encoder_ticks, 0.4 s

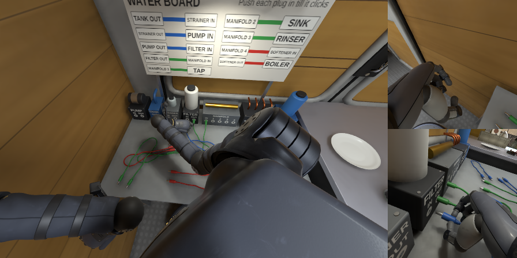R joints 19 0 5 73 -51 -110 135, 457 -404 35, 13 -42 -90, -80 -58 15, 3, tips 20 33 106, 18 58 108, 7 45 63, -10 43 56, -22 42 51. L joints 93 3 -133 131 70 -102 -125, 340 140 162, 50 0 -87, 0 -100 0, 14, tips 18 -26 106, 17 -67 107, 6 -44 75, -10 -40 66, -21 -39 60. Torso joints 800. Base. Head -49 54. Camera 97 -55 702, 38 -44 -81, -76 -65 0
2268,2045,2109,2879,1466,794,3589,3,20,33,106,18,58,108,7,45,63,-10,43,56,-22,42,51,3101,2077,532,3535,2841,888,620,14,18,-26,106,17,-67,107,6,-44,75,-10,-40,66,-21,-39,60,800,0,0,2048,1488,2666

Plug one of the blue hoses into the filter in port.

2307,2061,2134,2843,1497,785,3534,0,20,39,104,20,52,105,7,45,63,-11,43,56,-21,41,51,3101,2077,531,3536,2840,888,622,14,18,-26,106,17,-67,108,6,-44,75,-10,-40,66,-21,-39,60,800,0,0,2048,1488,2666
